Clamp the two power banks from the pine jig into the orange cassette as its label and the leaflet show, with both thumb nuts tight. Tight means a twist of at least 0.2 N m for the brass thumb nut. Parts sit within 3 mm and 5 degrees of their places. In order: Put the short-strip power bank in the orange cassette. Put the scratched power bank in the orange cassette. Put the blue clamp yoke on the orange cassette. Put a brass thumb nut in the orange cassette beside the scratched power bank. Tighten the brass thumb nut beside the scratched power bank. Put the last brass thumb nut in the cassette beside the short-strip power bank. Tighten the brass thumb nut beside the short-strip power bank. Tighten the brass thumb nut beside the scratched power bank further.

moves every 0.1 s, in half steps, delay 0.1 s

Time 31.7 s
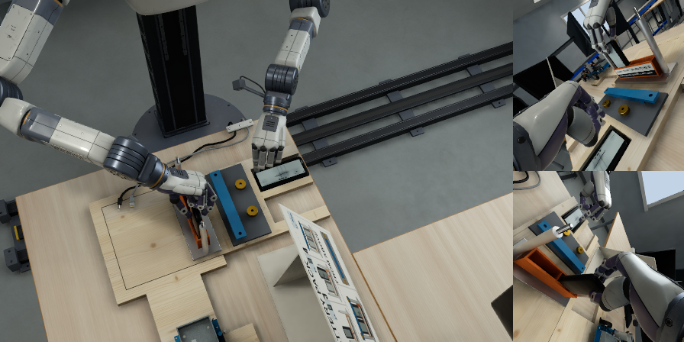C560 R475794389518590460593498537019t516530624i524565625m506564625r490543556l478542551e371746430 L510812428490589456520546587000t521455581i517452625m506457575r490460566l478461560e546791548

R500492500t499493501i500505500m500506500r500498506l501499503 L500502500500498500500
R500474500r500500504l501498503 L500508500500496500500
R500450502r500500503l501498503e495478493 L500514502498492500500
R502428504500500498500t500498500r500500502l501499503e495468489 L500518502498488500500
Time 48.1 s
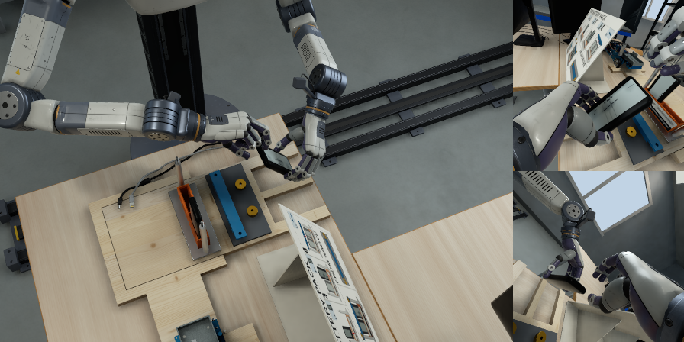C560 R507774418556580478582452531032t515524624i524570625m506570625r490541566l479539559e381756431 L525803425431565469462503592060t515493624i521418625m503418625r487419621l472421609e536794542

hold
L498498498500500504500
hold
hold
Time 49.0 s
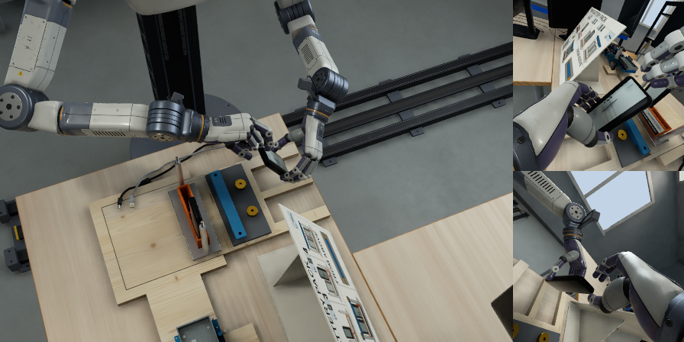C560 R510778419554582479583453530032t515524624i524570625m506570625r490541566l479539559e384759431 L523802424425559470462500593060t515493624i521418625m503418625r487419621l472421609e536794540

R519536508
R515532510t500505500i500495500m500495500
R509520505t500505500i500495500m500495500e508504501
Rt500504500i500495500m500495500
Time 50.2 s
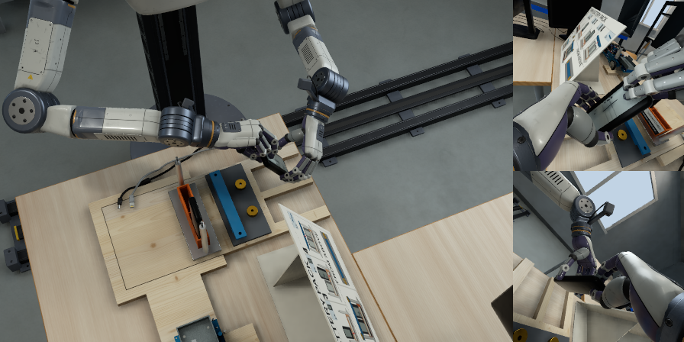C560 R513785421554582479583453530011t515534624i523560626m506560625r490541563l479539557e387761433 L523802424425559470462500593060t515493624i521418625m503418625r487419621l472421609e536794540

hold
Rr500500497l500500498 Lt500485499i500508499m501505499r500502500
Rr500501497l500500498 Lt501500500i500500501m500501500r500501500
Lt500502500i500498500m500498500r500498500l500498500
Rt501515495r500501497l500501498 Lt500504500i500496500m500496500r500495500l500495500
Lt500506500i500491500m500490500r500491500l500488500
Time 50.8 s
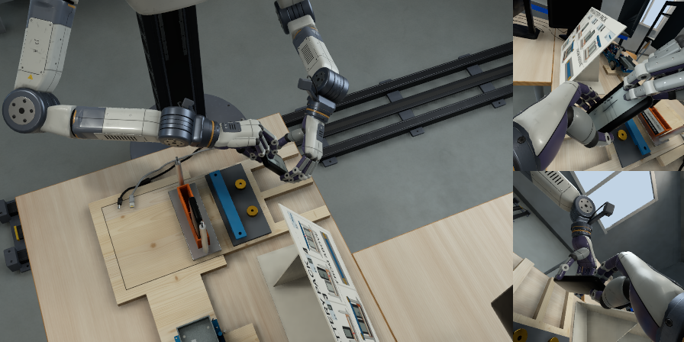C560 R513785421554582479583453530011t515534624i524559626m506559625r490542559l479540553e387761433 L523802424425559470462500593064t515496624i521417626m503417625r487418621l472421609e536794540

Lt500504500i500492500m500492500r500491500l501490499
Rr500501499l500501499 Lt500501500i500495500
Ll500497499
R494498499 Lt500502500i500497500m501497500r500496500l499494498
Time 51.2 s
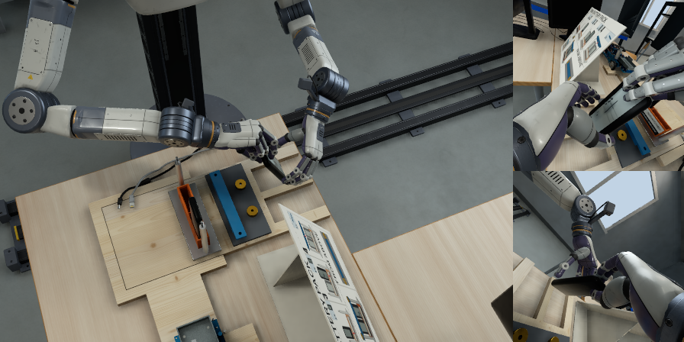C560 R513785421553582479583453530011t514534624i524559625m506560626r490542557l478541551e387761433 L523802424425559470462500593077t515500624i521408626m503408625r487409621l473411609e536794540

R481496494 Ll499493498
R466496486 Lt500502500l500495498
R451494482498500504500 Lm500499500l500497499
R441490481494500513500
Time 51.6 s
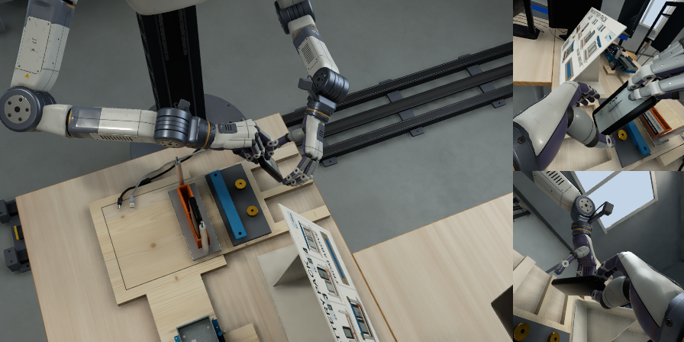C560 R510785419553582478583454530011t514534624i524559625m506560626r490543556l478542551e384760433 L523802424425559470462500593082t515502624i521405626m504405625r487405621l473406607e536794540

R435486482489498524500
R436484486486498530500 L500500500497504494500
R436482486484498534500e472450483 L500502496490512487500
R436482486484500534500e474448483 L499502494483520478500
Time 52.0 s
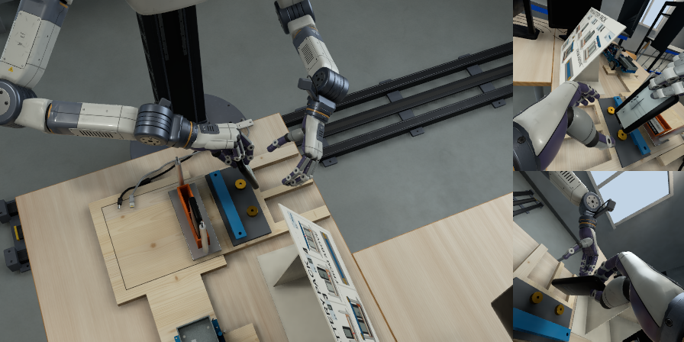C560 R497783416542587473588467534011t514534624i524559625m506560626r490543556l478542551e376754432 L523802424425559470463501593082t515502624i521405626m504405625r487405621l472404606e536794540

R434484484484500534500 L499502492479526472500
R434488486486498530500 L497502490474530469500
R436492484489498526500 L499502490474530467500
R437498481494500517500 L497502490474530467500
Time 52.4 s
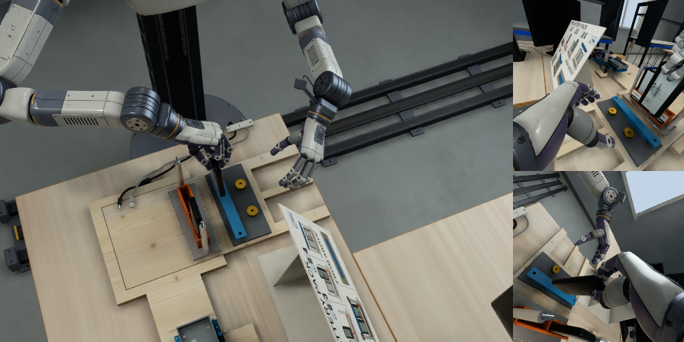C560 R483780412522590463593492536011t514534624i524559626m506560626r490543556l478542551e371744429 L523803423432568473481519596082t515502624i521405626m504405625r487405621l472403606e541792539

R439502477497500508500 L497502492474532467500
R445504478 L497502492474532467500
R458504483 L499504492474530467500
R473502489 L497504490474532467500
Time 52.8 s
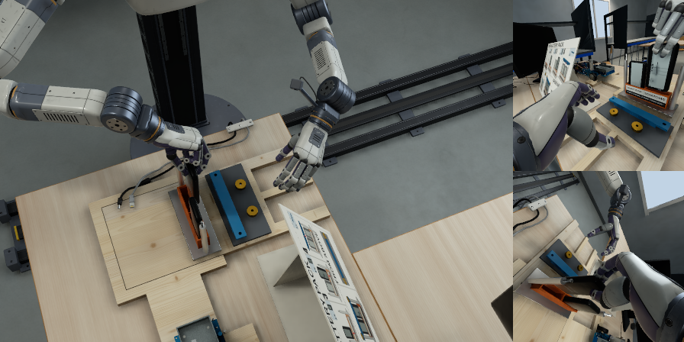C560 R471780408516591461593500537011t514534624i524559626m506560626r490543556l478542551e363740432 L523804421443578474508537592082t515502624i521405626m504405625r487405621l472403606e547790536

R487500495 L497504492474532467500
L499502492474532467500
R500500500 L499504492474530467500
L497504494476528471500
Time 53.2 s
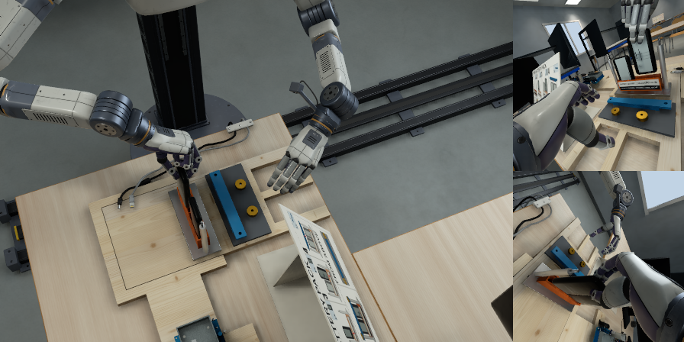C560 R467781407516591461593500537011t515534624i524559626m506560626r490543556l478542551e360739434 L523805419456584470537548579082t515502624i521405626m504405625r487405621l472403606e551788532

L498504496479524474500
L500502496486518482500
L500500498
Rt503515495m500492496
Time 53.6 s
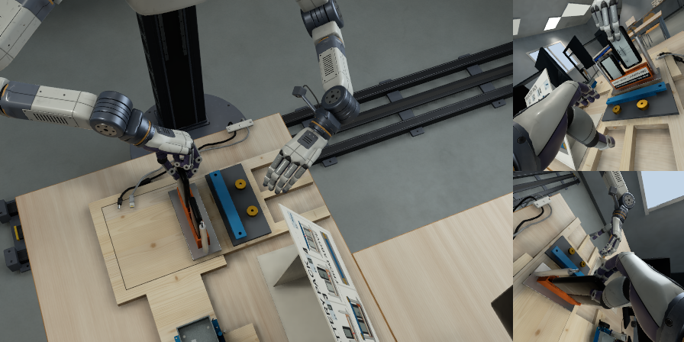C560 R467781407516591461593500537011t515534624i524559626m506560626r490543556l478542551e360739434 L523805418466587464558550564082t515502624i521405626m504405625r487405621l472403606e553786529

hold
hold
Li500499500
Lt500502500i501496500m500498500r500507500l500502501
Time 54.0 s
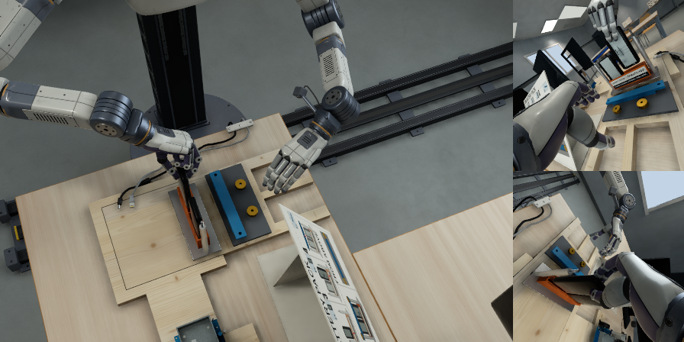C560 R467781407516591461593500537011t516534624i524559626m507559625r490543556l478542551e360739434 L523805418466587464559550563082t515502624i521405626m504405625r487405621l472403606e553786529

Lt500506500i502493500m501494500r501533492l502520504
Lt500509499i502492499m502491500r502551469l506548493
Lt500508499i502494499m502491500r503543451l507555466
Li501497499r501520458l503534452
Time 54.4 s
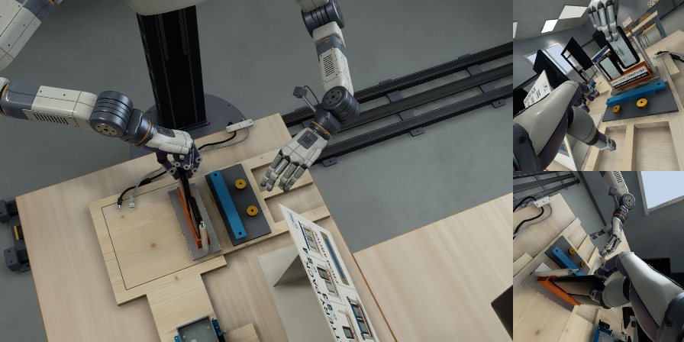C560 R467781407516591461593500537011t516534624i524559626m507559625r490543556l478542551e360739434 L523805418466587464559550563095t515508624i523397625m505399626r488439611l475428610e553786529

Lr501505479
Lr500501495l500497486
Lr501500498l501500497
R502500502 Lt500484502i500511501m500512500r500500496l501500497
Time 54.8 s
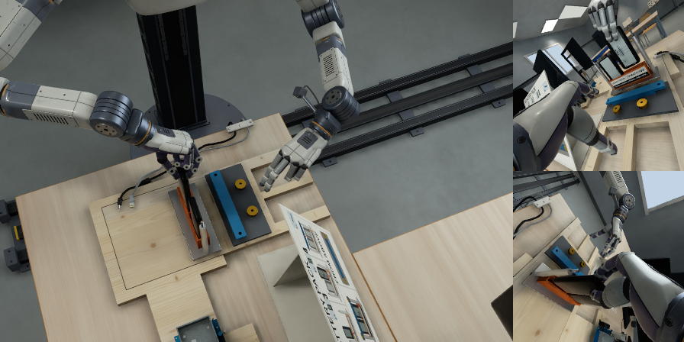C560 R468781407516591461593500537011t516534624i524559626m507559625r490543556l478542551e360739434 L523805418466587464559550563096t515512623i524394624m506394625r490460570l478461563e553786529

R504502503498500498500 Lt500483502r500500496
R507506505 Lt500486501i500513500m500511500
R502508504 Lt500491500i500511500m500512500
R500510502 Lt500490500i500512500m500512500
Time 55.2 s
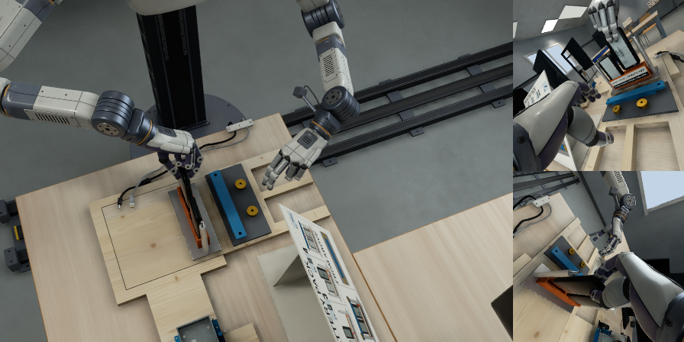C560 R468782407516590460593500537011t516534624i524559626m507559625r490543556l478542551e360740434 L523805418466587464559550563073t515496625i523408625m506407626r490460566l479461560e553786529

R500510500e500496500 Lt500489500i500512500m500512500
R500510500 Lt500500499i500499500m500500499
R500508500 Lt500493499i500503500m500504499r500500499l500499499
R500512500 Lt500498500i500504500m500505500r500499500l500499500
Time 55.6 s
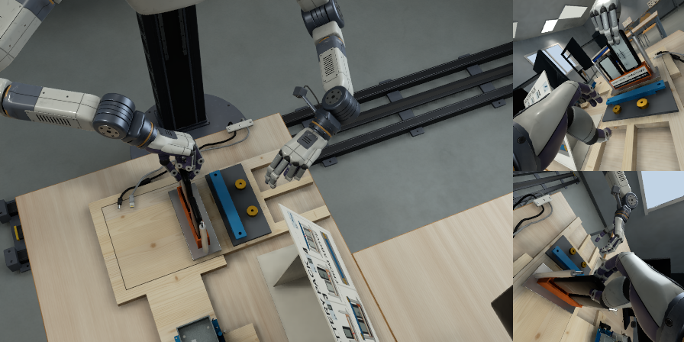C560 R468784407516590460593500537011t516534624i524559626m507559625r490543556l478542551e360740434 L523805418466587464559550563056t515488625i523417626m506417625r490460566l479461560e553786529

R500510500 Lt500496500i500505500m500505500
R500510500 Lt500501500i500501500m500501500
R500510502t501515495 Lt501488498i500505499m500504499r500500498l500500499
R500510502 Lt500500499i500501500m500500501r500501500l500501500
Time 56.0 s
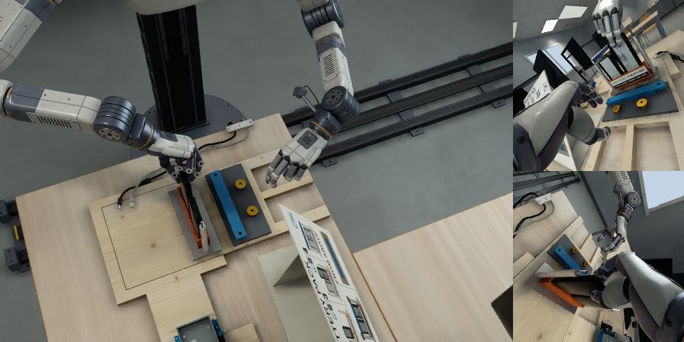C560 R468787407516590460593500537011t516534624i524559626m507559625r490543556l478542551e360741434 L523805418466587464559550563047t515484624i523422626m506422625r490459566l479460560e553786529

R500510500 L500500500t500491499i500506499m500505499r500500499l500500499
R500510500 Lt499505501i500499500m500500501r500500501l500500501
R500510500
R500510500 Lt500505501
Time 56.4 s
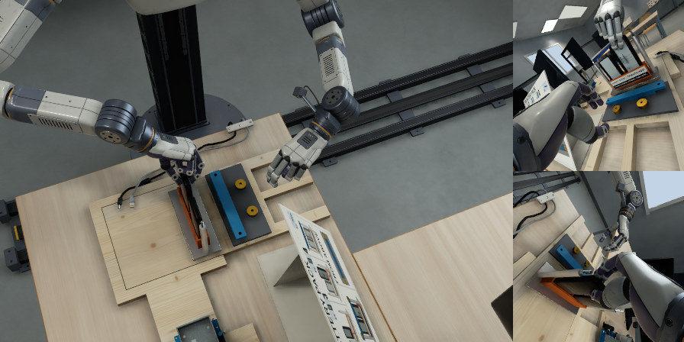C560 R468789407516590460593500537011t515534624i524559626m507559625r490543556l478542551e360742435 L523806418466587464559550563039t515479624i523426625m506425625r490460566l478461559e553786529

R500510500
R500510500
R500510502
R500510502
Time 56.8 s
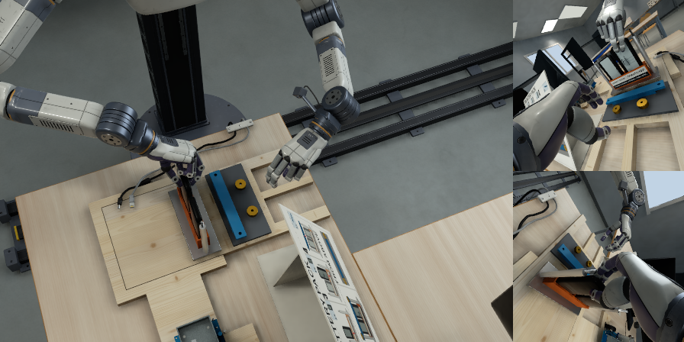C560 R468791407516590460593500537011t515534624i524559626m507559625r490543556l478542551e360742435 L523806418466587464559550563044t515483625i523424625m506424626r490460566l478461560e553786529

R500510502
R500510500
R500510500
R500508500
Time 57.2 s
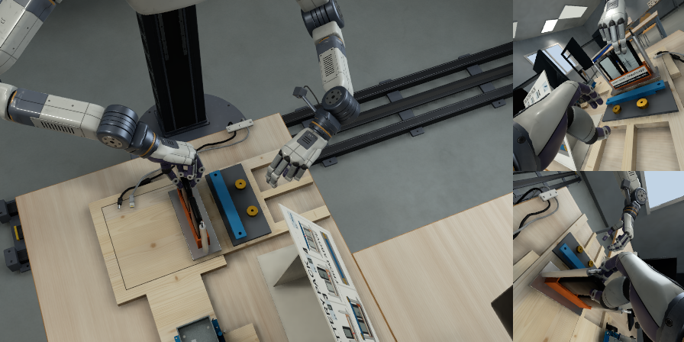C560 R468794407516590460593500537011t515534624i524559626m507559625r490543556l478542551e360743436 L523805418466587464559550563044t515483625i523424625m506424626r490460566l478461560e553786529

hold
hold
R498502500t500511497i499494498m499494498
Rt500504499i500498499m500498499
Rt500499500i500501500m500501500
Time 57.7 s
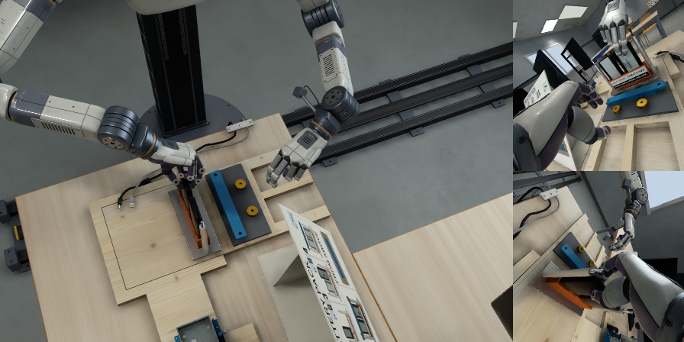C560 R468794407516590460593500537011t515534624i524559626m506559625r490543556l478542551e361744436 L523805418466587464559550563044t515483625i523424625m506424626r490460566l478461560e553786529

Rt501497500i500503500m500503500
Rt501496500i500505500m500504500
hold
Ri500503500m500503500r500499502l500499502
